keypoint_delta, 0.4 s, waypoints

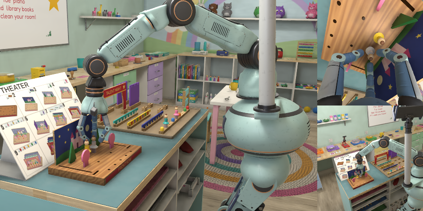R -217 398 1079, -3 100 -4, -94 -2 35, 36, tips 0 -26 147, 23 13 147, -22 13 146. Base. Camera 476, 1 25 97, 100 -2 0

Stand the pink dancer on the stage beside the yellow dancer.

R523448532504499499496499502t500500500i500500499m499501500 B500500500
